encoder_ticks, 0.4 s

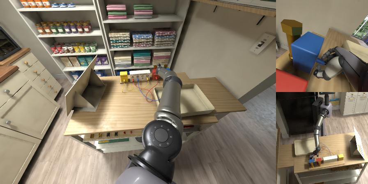R joints 81 84 56 38 74 55 -45, 215 -798 886, 23 -41 -88, -88 -47 0, 12, tips 14 22 91, 15 57 91, 5 36 61, -8 34 55. Torso joints 802. Base. Head -58 49. Camera 91 -69 1472, 34 -56 -75, -85 -52 0
2964,3009,2686,2486,2890,2672,1535,12,14,22,91,15,57,91,5,36,61,-8,34,55,802,0,0,2048,1383,2604

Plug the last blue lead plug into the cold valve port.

2969,3013,2688,2491,2883,2675,1536,13,14,22,90,14,58,91,5,37,63,-8,34,58,802,0,0,2048,1383,2604
